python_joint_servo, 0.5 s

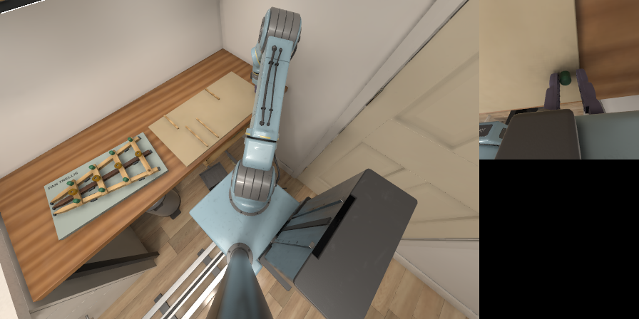R joints 58 53 11 84 -26 51 -55, 431 -469 904, 0 0 -100, -2 -100 0, 25. Torso joints 580. Base. Camera -17 140 1546, 30 -32 -90, -72 -69 0
arm.servo_j([1.018, 0.933, 0.194, 1.460, -0.457, 0.891, -0.956])
arm.gripper.move(0.025)
torso.move(0.580)
base.move(0.000, 0.000, 0.000)

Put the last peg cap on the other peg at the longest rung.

arm.servo_j([1.013, 0.933, 0.187, 1.460, -0.462, 0.891, -0.951])
arm.gripper.move(0.001)
